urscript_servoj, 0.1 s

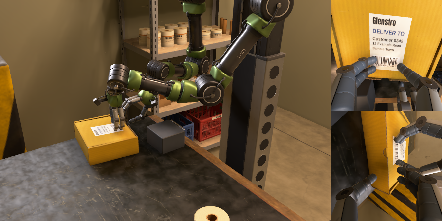R joints -21 -17 125 -7 -93 24, 476 -136 934, 84 -6 -55, 54 -3 84, 45, tips 0 -31 146, 12 30 147, -12 31 147. L joints -27 27 81 38 -92 115, 552 -97 940, 1 0 -100, -16 -99 0, 45, tips 0 31 146, 12 -30 147, -12 -30 147. Torso joints 670. Base. Camera 1097 1053 1612, -51 -74 -44, -82 57 0
servoj([-0.3724, -0.2918, 2.1874, -0.1304, -1.6276, 0.4177]) # right
rq_move(165) # right
set_thumb([0.000, -0.031, 0.146]) # right
set_index([0.012, 0.030, 0.147]) # right
set_middle([-0.012, 0.031, 0.147]) # right
servoj([-0.4758, 0.4711, 1.4092, 0.6552, -1.6114, 2.0017]) # left
rq_move(165) # left
set_thumb([0.000, 0.031, 0.146]) # left
set_index([0.012, -0.030, 0.147]) # left
set_middle([-0.012, -0.030, 0.147]) # left
set_torso([0.670])
set_base([0.000, 0.000, 0.0000])

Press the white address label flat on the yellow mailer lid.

servoj([-0.3701, -0.2907, 2.1860, -0.1297, -1.6273, 0.4156]) # right
rq_move(164) # right
set_index([0.012, 0.031, 0.147]) # right
servoj([-0.4739, 0.4746, 1.4141, 0.6601, -1.6210, 2.0087]) # left
rq_move(166) # left
set_index([0.012, -0.030, 0.146]) # left
set_middle([-0.012, -0.030, 0.146]) # left
set_base([0.000, 0.000, -0.0001])
